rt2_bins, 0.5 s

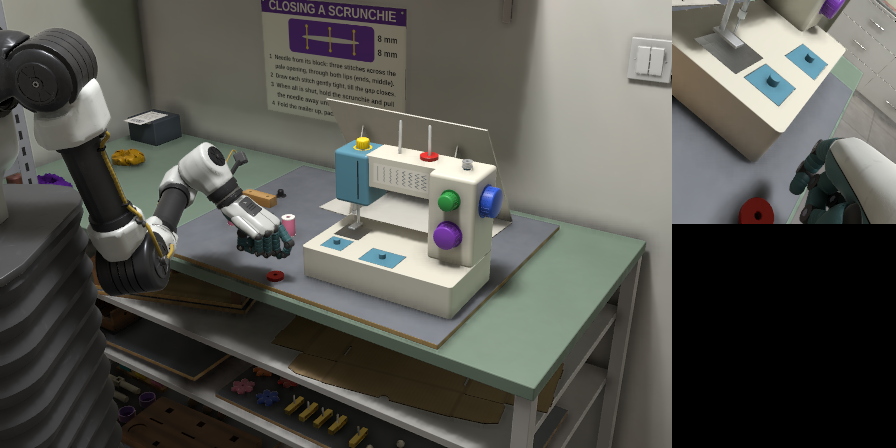R 355 -396 860, 8 -3 -100, -35 -94 0, 30, tips 16 16 107, 16 78 108, 6 43 74, -10 40 66, -21 39 59. Base. Camera -1001 -657 1570, 90 8 -42, 8 -100 -2

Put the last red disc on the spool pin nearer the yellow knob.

0 129 117 98 128 128 128 175 128 128 128 128 128 128 128 128 128 128 128 128 128 128 128 128 128 128
